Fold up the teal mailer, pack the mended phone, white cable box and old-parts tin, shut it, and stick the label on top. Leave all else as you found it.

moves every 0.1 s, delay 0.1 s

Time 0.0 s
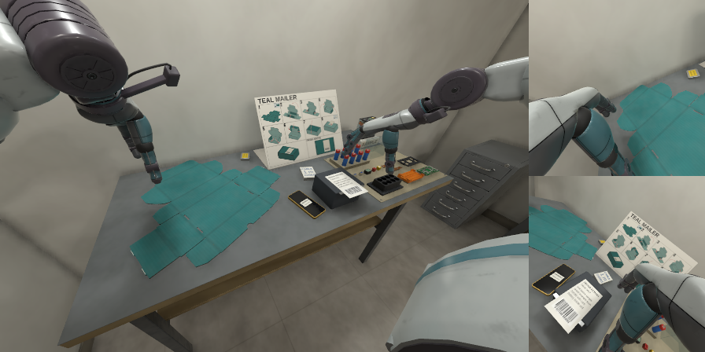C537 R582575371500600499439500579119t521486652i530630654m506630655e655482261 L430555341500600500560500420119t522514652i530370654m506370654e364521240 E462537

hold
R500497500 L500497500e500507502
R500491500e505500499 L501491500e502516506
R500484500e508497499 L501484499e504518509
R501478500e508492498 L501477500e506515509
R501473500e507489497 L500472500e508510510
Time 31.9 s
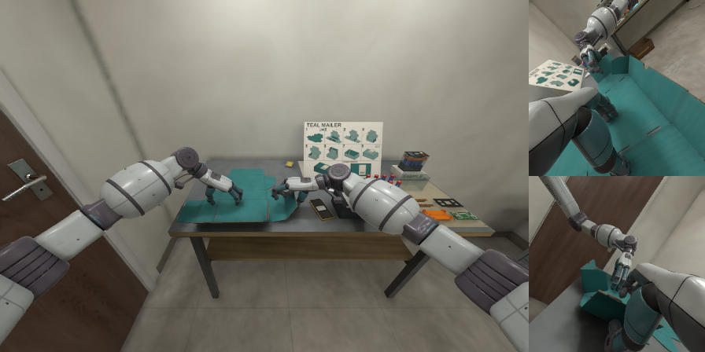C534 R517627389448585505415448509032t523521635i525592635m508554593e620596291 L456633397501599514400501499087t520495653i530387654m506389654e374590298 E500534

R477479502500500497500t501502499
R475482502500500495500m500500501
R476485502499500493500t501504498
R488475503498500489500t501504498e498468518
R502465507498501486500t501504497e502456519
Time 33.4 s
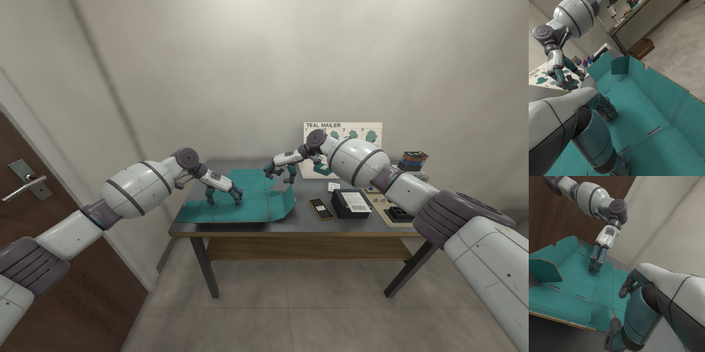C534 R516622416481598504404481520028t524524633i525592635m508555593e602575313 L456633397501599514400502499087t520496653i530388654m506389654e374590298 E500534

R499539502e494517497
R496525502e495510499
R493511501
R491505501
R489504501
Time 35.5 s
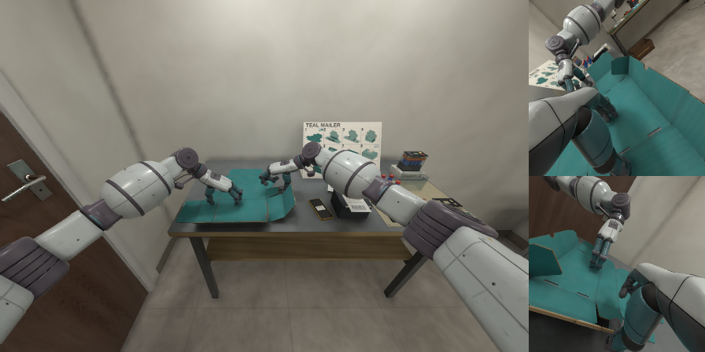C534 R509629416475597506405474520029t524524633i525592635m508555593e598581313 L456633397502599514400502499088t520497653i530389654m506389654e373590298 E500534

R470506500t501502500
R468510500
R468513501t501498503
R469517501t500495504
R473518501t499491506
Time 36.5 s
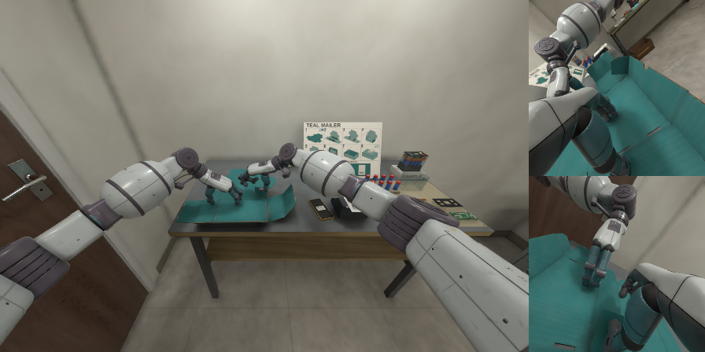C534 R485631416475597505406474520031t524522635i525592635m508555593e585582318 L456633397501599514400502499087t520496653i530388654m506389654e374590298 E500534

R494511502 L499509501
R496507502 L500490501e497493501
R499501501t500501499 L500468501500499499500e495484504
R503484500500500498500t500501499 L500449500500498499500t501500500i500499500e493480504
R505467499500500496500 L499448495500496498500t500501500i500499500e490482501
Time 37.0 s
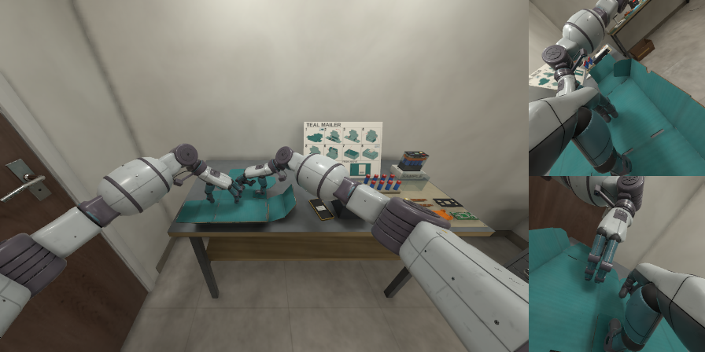C534 R482634416475597505406474521030t524523634i525592635m508555593e582583317 L456627397502599514400502498086t521495653i530389655m506389654e373587297 E500534

R506458492501498494500t500501499 L496460488500491496500
R506463483502496492500e518471503 L492475482501485494500
R504473474503494491500 L489489479501483493500
R502481467505492490500 L489496478501483493500
R502489463506492489500 L489501479501483493500
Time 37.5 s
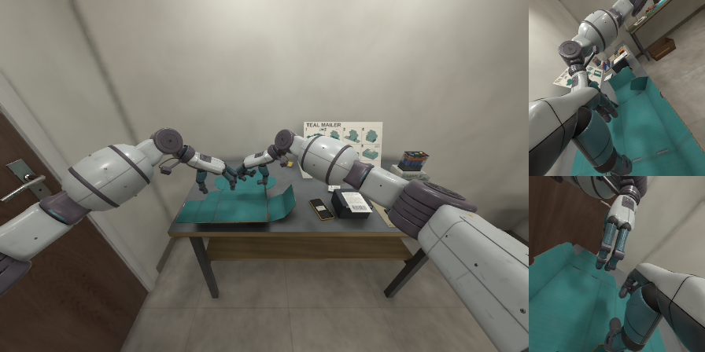C534 R486617410486599508402485515029t524524633i525592635m508555593e590571319 L454609390506599516403509479087t521496653i530388655m506389654e362582290 E500534

R502491465505492490500e518484496 L490502478501483493500
R501495477503494494500e510489498 L490502478501483492500
R501499491 L490502478501483492500
L490504479500483493500
L490503479501483493500
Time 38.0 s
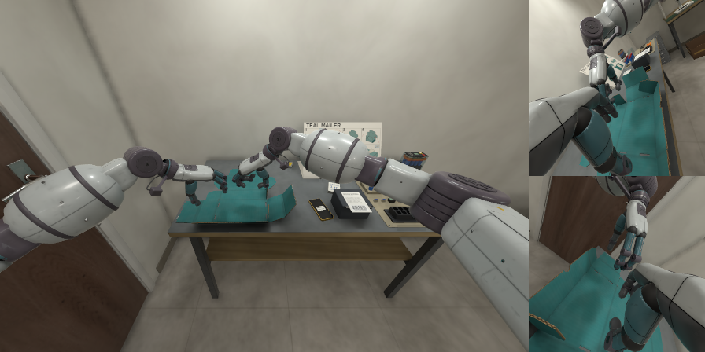C534 R487613396498599515400498504029t524524633i525592635m508555593e598565318 L448609379513597520417522449087t521496653i530388655m506389654e347582272 E500534

L491502478501483493500
L491502477501483493500
L490502478501483493500
L491502480501484494500
L495501487500490496500
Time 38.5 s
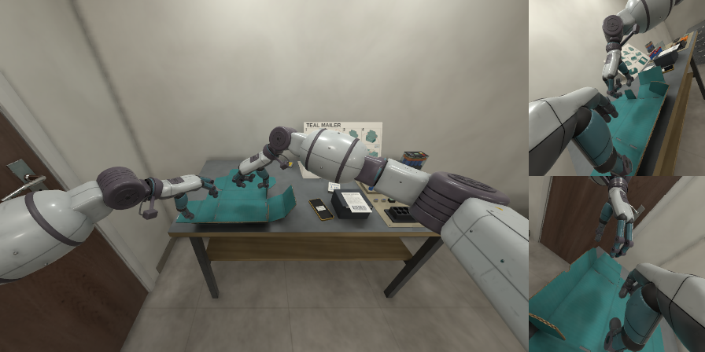C534 R487613396498599514400498504029t524524633i525592635m508555593e598565318 L443610368518595527440532426087t521496653i530388655m506389654e337579254 E500534

hold
hold
hold
hold
hold
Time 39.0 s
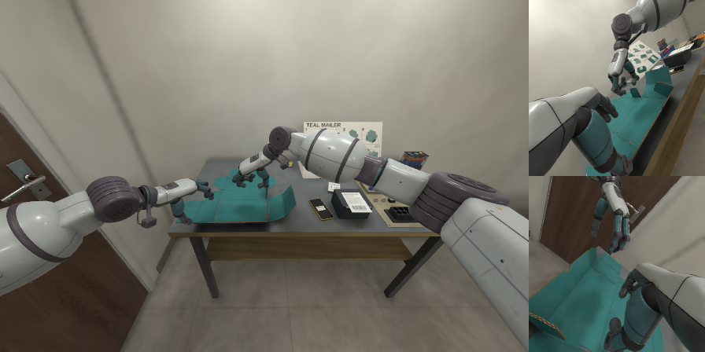C534 R487613396498599514400498504029t524524633i525592635m508555593e598565317 L442610364519594528448534421087t521496653i530388655m506389654e336579249 E500534

R500499499
R500499498 L500500499
R500499499
L500499500
hold
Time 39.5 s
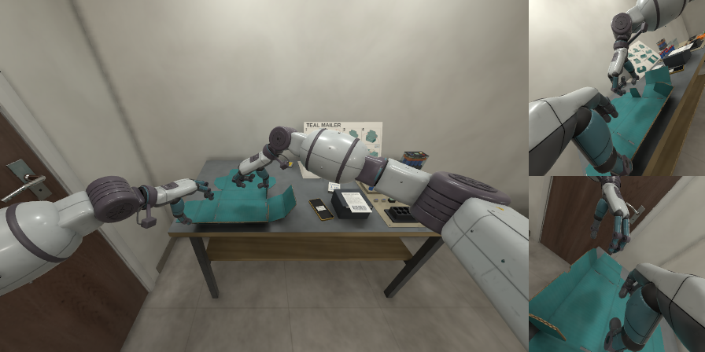C534 R487613395498599514400498504029t524524633i525592635m508555593e598565317 L442610364519594528448534421087t521496653i530388655m506389654e335579249 E500534

hold
Ri500501501
Rt500497506i499505508m500500506
Rt500487516i500517517m499504527
Rt500474519i502529517m498532551
Rt500468512i504529509m498562552
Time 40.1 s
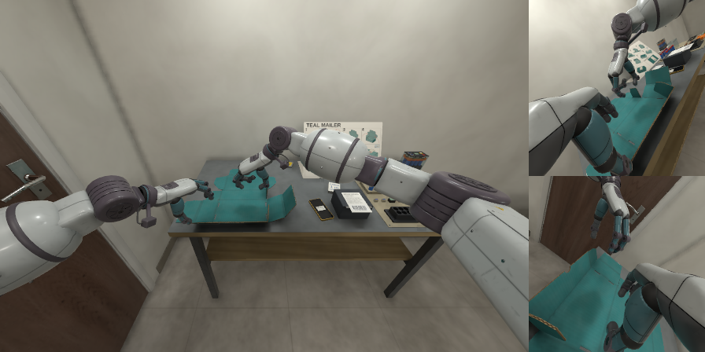C534 R487613396498599514400498504044t524516645i524605649m508555612e598565317 L442610364519594528448534421087t521496653i530388655m506389654e336579249 E500534

Rt499477503i506515502m499569530
Rt497489499i504506499m500537510
Rt497496499i502502500m500520500
Rm500507499
hold
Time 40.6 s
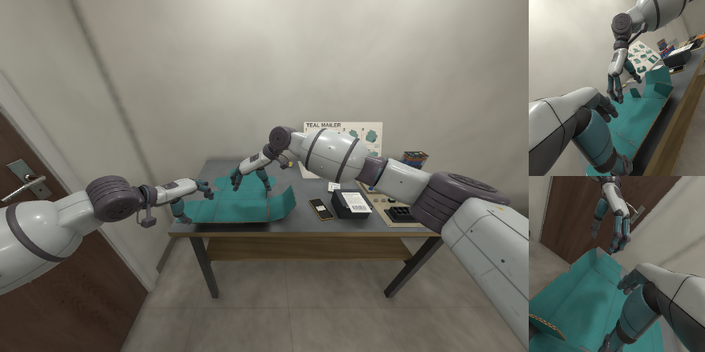C534 R487613396498599514400498504119t522487652i530628654m506627656e598565317 L442610364519594528448534421087t521496653i530388655m506389654e336579249 E500534

hold
Lt500504501i498495501m500515496
Lt500510500i495489500m500537481
Lt500515499i493486498m502552454
Lt500513498i494489498m503538448
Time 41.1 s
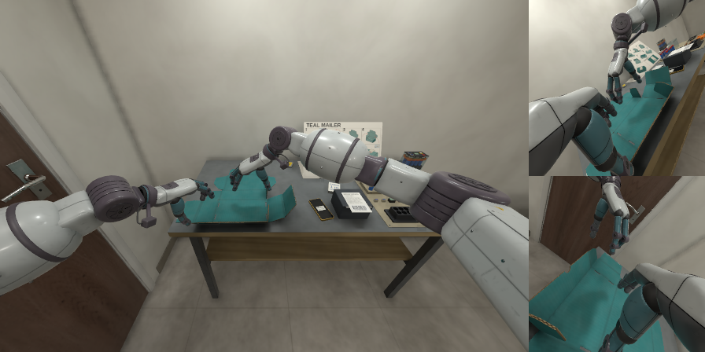C534 R487613396498599514400498504119t521487652i530629654m506630654e598565317 L442610364519594528448534421084t521503653i527379655m506417642e336579249 E500534

Lm502517461
Lm501504483
Lt500502500
hold
Lm500500499
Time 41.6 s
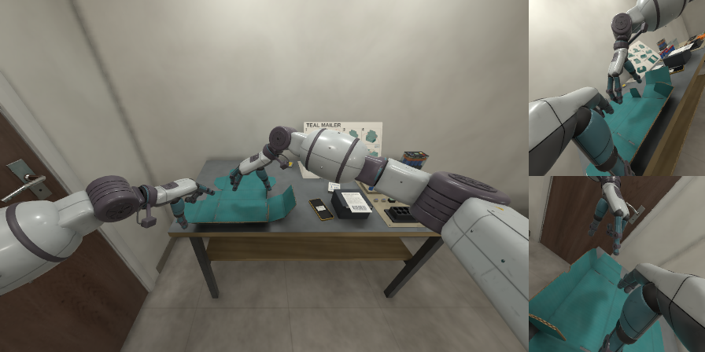C534 R487613396498599514400498504119t521487652i530629654m506630654e598565317 L442610364519594528448534421085t521514652i522371653m509446594e336579249 E500534

Rt500503501i500494501m500496500 Lt500490502i499503501
Rt500506501i500490501m500493500 Lt500487502i499506502
Rt500509501i500489500m500490500 Lt500486501i500509502
Rt500510500i500490500m500490500 Lt500489500i500510501
Rt500510500i500490500m500489500 Lt500491500i500510500
Rt500510500i500490500m500489500 Lt500491500i500509500
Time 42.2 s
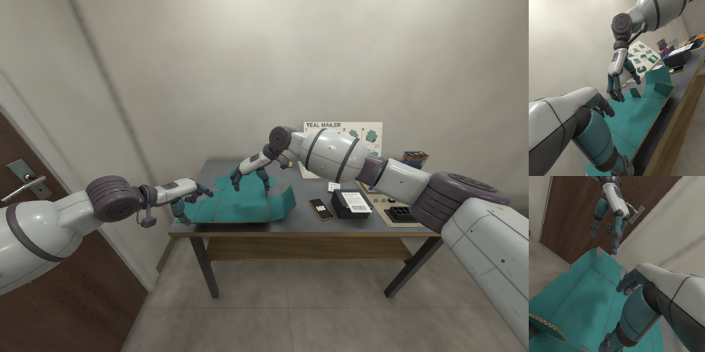C534 R487613396498599514400498504101t522496653i530616654m506619654e598565317 L442610364519594528448534421064t521498654i521381655m509446593e336579249 E500534

Rt500511500i500489500m500489500 Lt500491497i500510499
Rt500511500i500489500m500489500 Lt501490491i500510497
Rt500511500i500495500m500489500 Lt502490486i500510493
Rt500504500i500496500m500495500 Lt502491483i501509488
Rt500503500m500496500 Lt501495490i503508485
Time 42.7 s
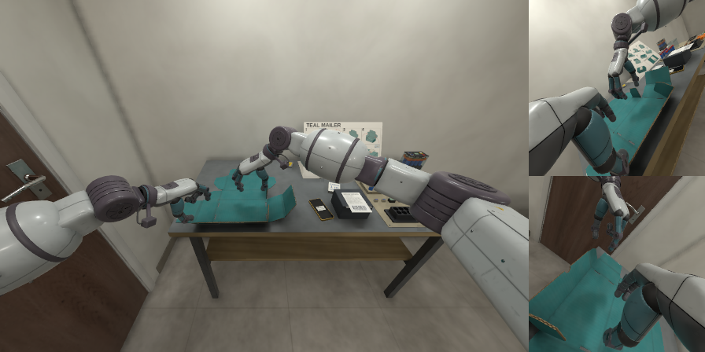C534 R487613396498599514400498504068t521513653i530600655m506602654e598565317 L442610364519594528448534421039t523482645i521398652m509446593e336579249 E500534

Rt500503500 Lt501497494i502503492
Rt500502500i500498500 Li501503493
Rt500510499i500493499m500496499 Lt500497498i499501502m500500499
Rt500501500i501500500m499500500 Lt500500499i500501498m499500500
Ri500502500m500501500 Lt499500502i500502499m500500499
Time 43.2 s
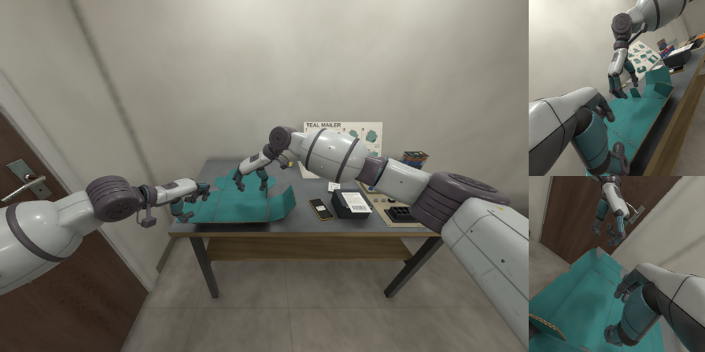C534 R487613396498599514400498504058t522518653i529596654m506597654e598565317 L442610364519594528448534421028t524475633i524407637m509446593e336579249 E500534

Lt500497502i501506497m500500497
Ri500501500 Lt500501500i500500499m500500501
Lt501498498i501501498m500500501
Lt501502498i500497499m500500502
R500503500 Lt500501500
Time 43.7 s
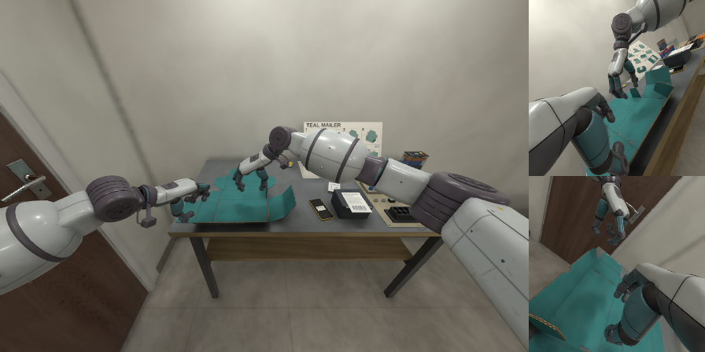C534 R487613396498599514400498504060t521518653i530598654m506598654e598565317 L442610364519594528448534421026t524474633i525410635m508446592e336579249 E500534

R500509500 Lt500502500
R500514500
R500515500
R500515500 L500504500
R499515500 L501510500
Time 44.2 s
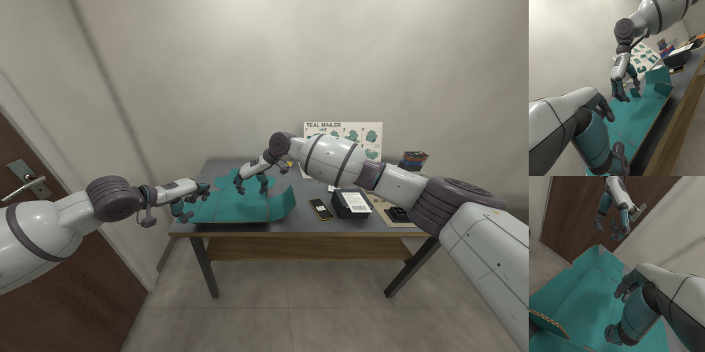C534 R487619396498599514400498504060t521518653i530598654m506598654e598567317 L442610364519594528448534421028t524476633i525408635m508446593e336579249 E500534

R499515500 L501514501
R500515500e500504499 L500515501
R501515500 L500515501
R501515500 L501515500e501503499
R500515500 L501515501e501503500
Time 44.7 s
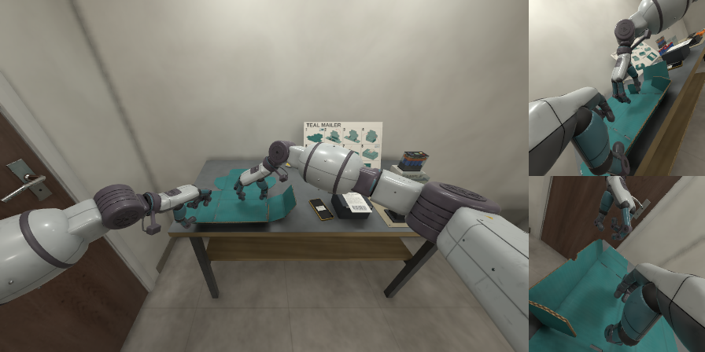C534 R487626396498599514400498504060t521518653i530598654m506598654e597571316 L442617365519594528448534421028t524476633i525408635m508446593e336581248 E500534

R500514500 L501515502
R500514500 L500515502
R500513500 L500514503
R500513500 L500514504
R500513500 L500515506
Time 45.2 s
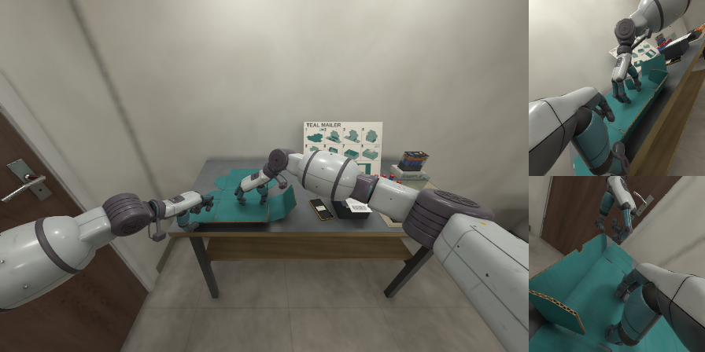C534 R487633396498599514400498504060t521517653i530598654m506598654e596575316 L442624366519594528448534421028t524476632i525408635m508446593e337584249 E500534

R500515500t501501500 L500518509
L500521512t499501502
L501520512
Rt504503501
R502515501i500501501
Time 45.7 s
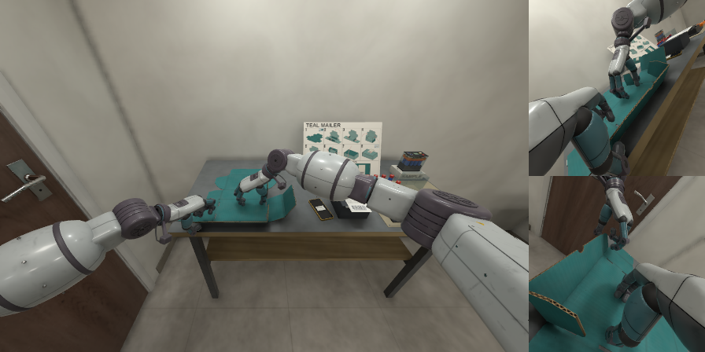C534 R486634396499599514400498504061t520516653i530598654m506598654e596575316 L442632369519594528448534421029t524476633i525408635m508446593e339588250 E500534

Rt504504501 L500500501
hold
hold
hold
Rt505504500 L500502504
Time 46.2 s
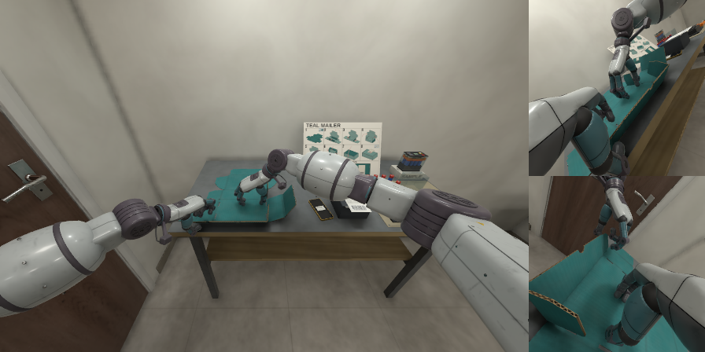C534 R486633396499599515400498503061t520517653i530598655m506598654e596575317 L442631369519594528448534422029t524476633i525408635m508446593e339588251 E500534

Ri499501500 L500503505
Rt505505500
hold
Rt506505500
hold
L499502505500503500500
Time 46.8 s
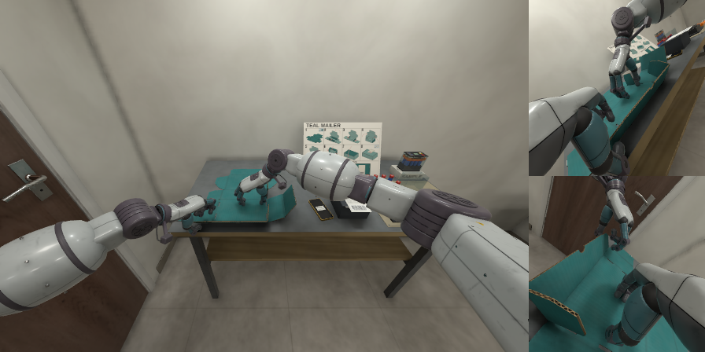C534 R486634396499599515400498503061t520517653i530598655m506598654e596575317 L442632370519594528448534422029t524476633i525408635m508446593e340589251 E500534

L497502509500507500500
Rt507506500 L495502514500511500500
L495503515500513500500
L497501517499514500500
L501496520499516500500
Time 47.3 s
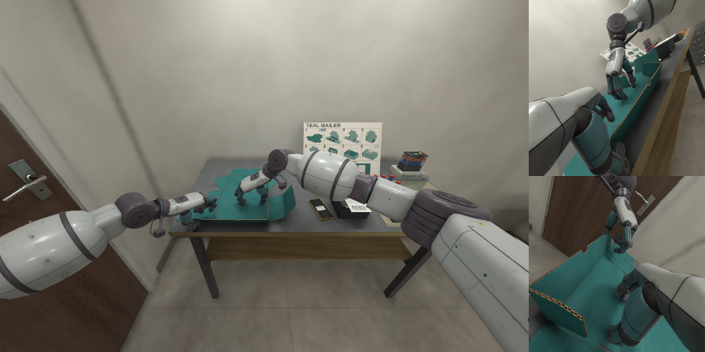C534 R486634396499599515400498503061t520517653i530598655m506598654e596575317 L441632375523594525436534432029t524476633i525408635m508446593e340585255 E500534

Rt507506500 L506492522499518499500
L512492521499519499500t499499500e518508530
Rt508506500 L517493519500519500500e521510532
L521495516500519500500e525512533
Rt508507500 L525499512499519500500e527513533
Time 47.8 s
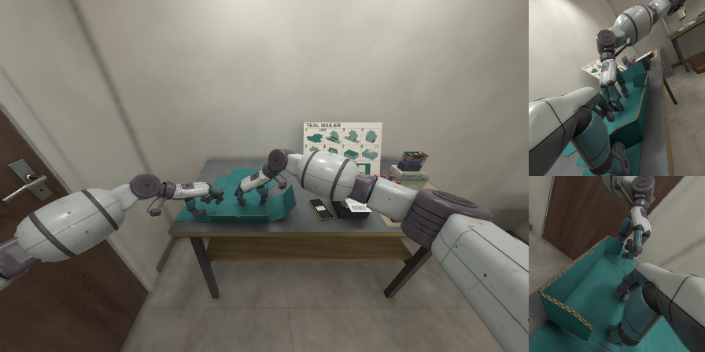C534 R486633396499599515400498503061t521517653i530598654m506598654e596575317 L447628383530594517417534457029t524476633i525408635m508446593e347587269 E500534

L527501507499519500500e527511531
L528504501499518500500e525510528
Ri500500501 L528505497499517500500e523508524
L526508493499515500500
Rt508507500 L522509490499512500500
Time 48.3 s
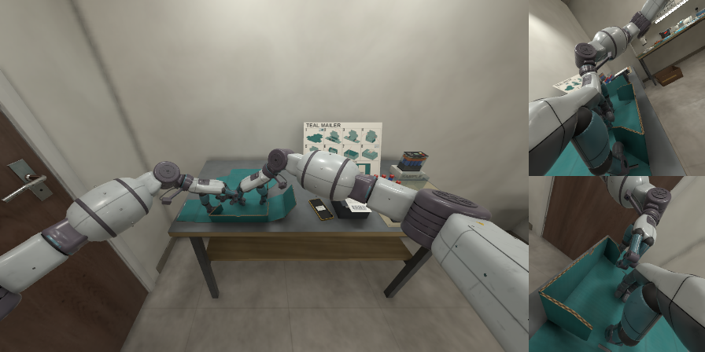C534 R486633396499599515400498503060t521517653i530598655m506598654e596575317 L461628383534594506407535486028t524476633i525408635m508446593e361592283 E500534

L517510488499509501500
Ri499499500 L512509488499505501500
L509507489500502500500t501500500
Rt507507500 L506506491
L501495498
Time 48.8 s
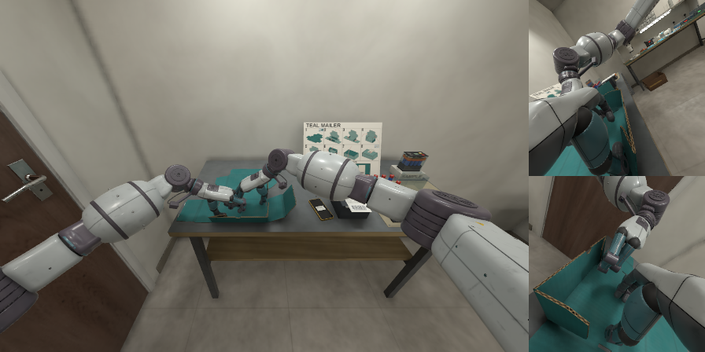C534 R486633396498599515400498503060t521517653i530598655m506598654e596575316 L469632376534594502406534497028t524476633i525408635m508446593e365596286 E500534

Rt508508500 L496474509
L490459517499499500500e498480512
L486456520e498477513
Ri500499499 L476467518499499501500e495480507
L463483516499499503500e492484501
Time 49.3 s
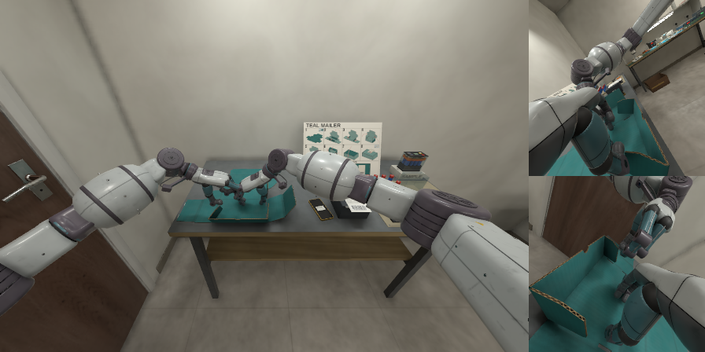C534 R486633396498599515400498502060t521518653i530598655m506598654e595575317 L465615381534594502406534496028t524476633i525408635m508446593e364589289 E500534

L453497513499499504500e489487495
L451503512499499504500e489489494
L450505511499499505500
L450506511499499505500
Ri500498501 L451506511500499505500
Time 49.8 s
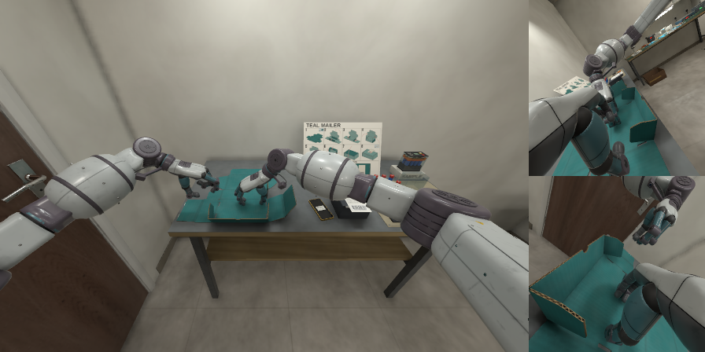C534 R486633396499599515400499503060t522518653i530599654m506598654e595575317 L440613387527596501404527493028t524476633i525408635m508446593e359582287 E500534

R500515500t507508500 L451507511500499506500e493489497
L455514510499499505500e495492498
L464527508499499504500e498499498
L475542505
L484549504
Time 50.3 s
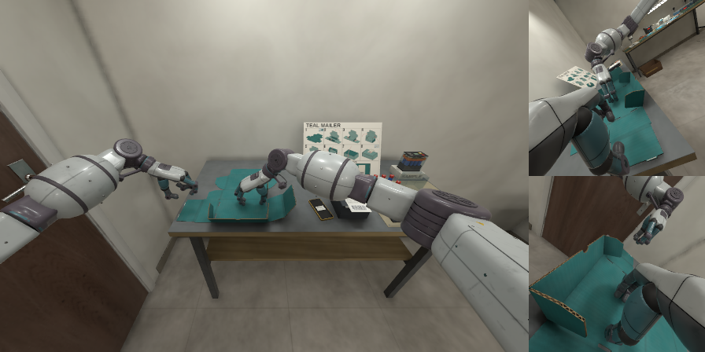C534 R486633396499599515400498503060t522518653i530598655m506598654e595575317 L417621392520598502402520492028t524476633i525408635m508446593e356579286 E500534

L492543502
L498527502
L500514502
L501511501
L500509501
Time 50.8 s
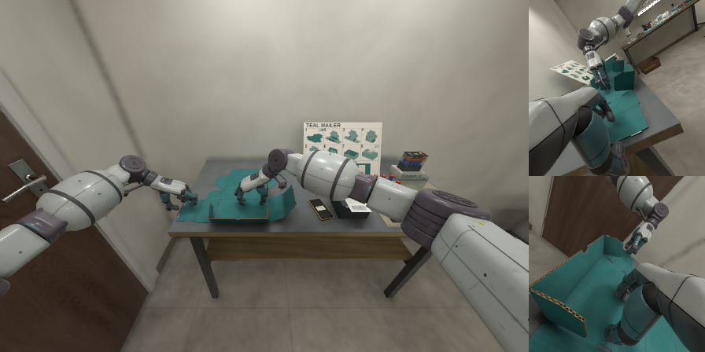C534 R486633396499599515400498503060t522518653i530598655m506598654e595575317 L414636392519598502402519492028t524476633i525408635m508446593e358586285 E500534

L500505502
hold
hold
Ri499498500
Rt506508500 L502502502
L507502503
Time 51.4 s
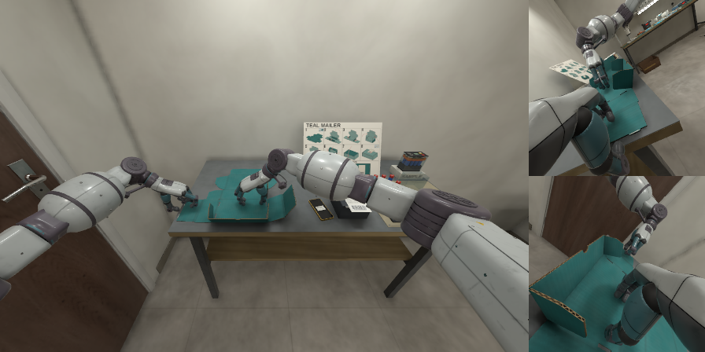C534 R486633396499599515400498503060t522518653i530598655m506598654e595575317 L414638392519598502402519492028t524476633i525408635m508446593e358586285 E500534

L508503504
Ri500498500
Rt507509499
hold
hold
L504503502
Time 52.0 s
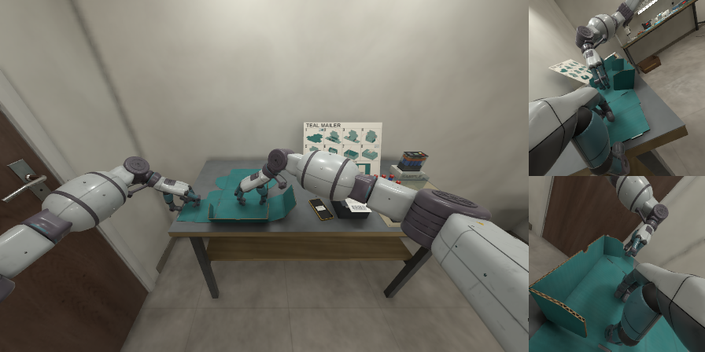C534 R486633396499599515400498503060t521518653i530598655m506598654e595575317 L417638393519598502402519491028t524475633i525408635m508446593e359587286 E500534

L507503502t499501500
hold
hold
hold
Rt506508500 L503502502t500498500e499497501
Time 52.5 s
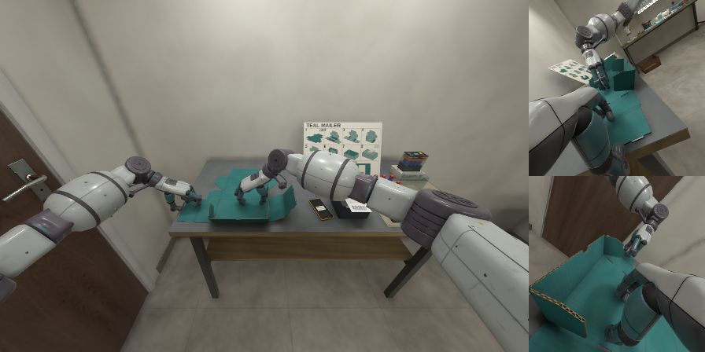C534 R486633396499599515400498503059t522518653i530598655m506598654e596575317 L418638393519598502402519492030t524477633i525408635m508446593e360587286 E500534

L505499502
L505497502500500499500
L504495502500500498500t500497498
Ri501499500 L505492502500500497500t500496498
Rt505508500i501500500 L506490502500500497500
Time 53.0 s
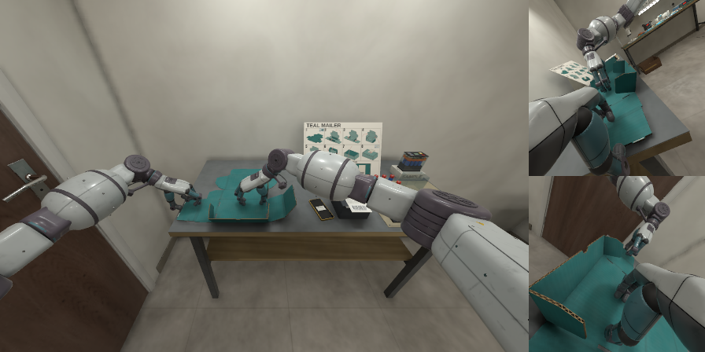C534 R487633396499599515400498503059t522518653i530597654m506598654e596575317 L418635392520598502402520492031t524478635i525408635m508446593e359586286 E500534

L508488502500500496500t500495497
L511487502500500496500
L514489502500500495500
Rt504508500 L516494502500501494500t500495497
L517503502500501491500
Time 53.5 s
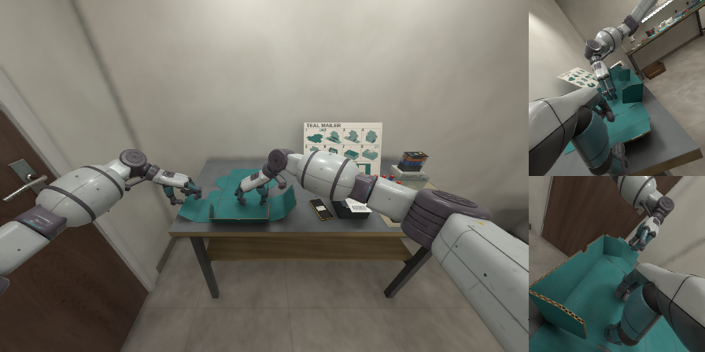C534 R487633397499599515400499504059t522518653i530597654m506598654e596575317 L421627393526596503404527491028t524476632i525408635m508446593e358585286 E500534

L517512502500500488500
L516520502500500486500t499500501
Ri500500501 L518526502501501485500t499503503e511523497
L519531502501501485500t499506505
L519535503500501485500t499510507
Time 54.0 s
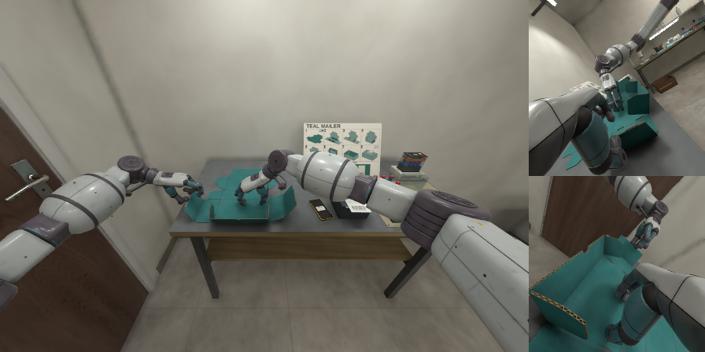C534 R487634397499599515400498504058t521519653i529597655m506598654e596576318 L427624393546589506412546493016t524463625i525408635m508446593e360590285 E500534

Ri501501500 L517523503499500488500t499514508
Rt505505500 L508488504t500507504
L509478501500500499500t500504503
Rt503504500 L514476501500500503500t500501501
L519477502499500505500t501499500e495486505
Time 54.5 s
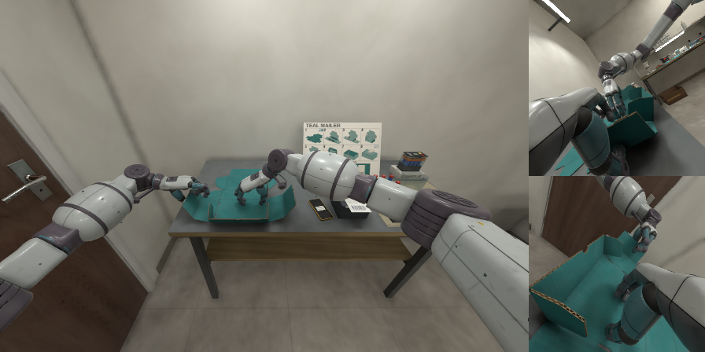C534 R487634396499599515400498503058t522520653i530598655m506598654e596575317 L434625392555583505417556493033t523480636i525408635m508446593e363596284 E500534

Rt503504500 L522479502499500506500t501498499
L524484502499500506500t502497498
Rt502503500 L523486502499500507500t502496498
L511476504498500511500
Rt502503501 L497464508498499514500t502496498
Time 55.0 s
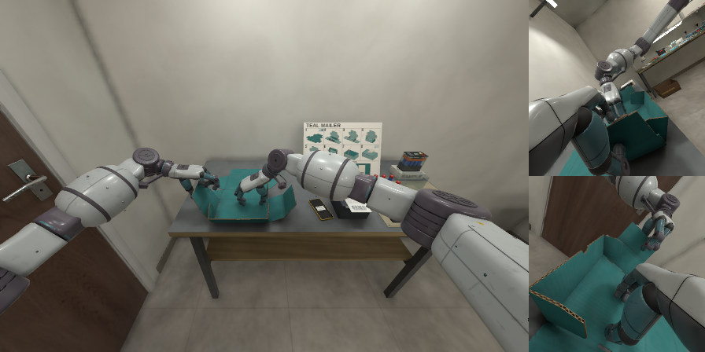C534 R486633396499599514400498504058t522519653i530597655m506598654e596575317 L445614392544590504411544493031t524478634i525408635m508445593e362590287 E500534

L488470523499497514500e503467522
L487489537498496511500t500498499e515474528
Rt502502500 L488502547498495508500e525482532
L488510549499495507500t499501500e529486531
L490522543499495506500
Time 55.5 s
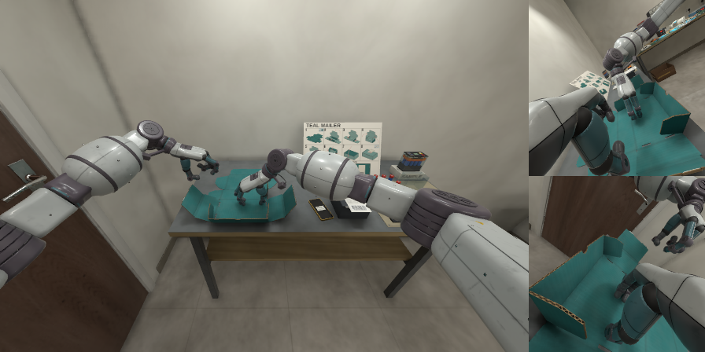C534 R486633396499599515400499504058t522519654i530597655m506598654e595575317 L439605408525597503404525486027t525474633i525408635m508446593e368576300 E500534

L491532534500496505500
Rt502502500 L494544519
Rt501501500i500501500 L497551508501499502500
L498555502e505519497
Ri500502500 L499551502
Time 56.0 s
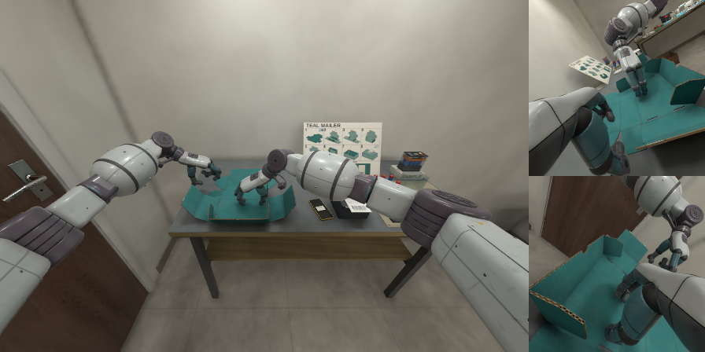C534 R486634396499599515400499504059t522519653i530597654m506598654e595575317 L436624419519598503404519482028t525476633i525408635m508446593e380578308 E500534

L500539502
L503525502
L506512502
Rt501501501i500502501 L509505502
L510503501
